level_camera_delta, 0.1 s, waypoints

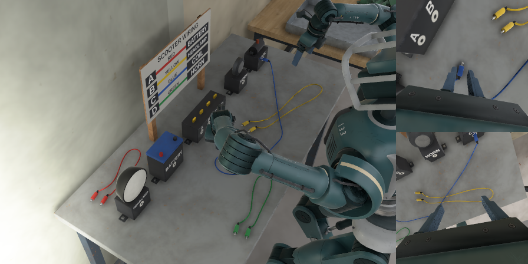R 384 913 1230, -16 98 15, 68 0 74, 88. L 85 1098 948, 7 95 30, 97 0 -23, 25. Base. Camera 1133, 0 73 68, 100 0 0

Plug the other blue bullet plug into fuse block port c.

R499500500500499500500 L498508500500501500500 B500500500
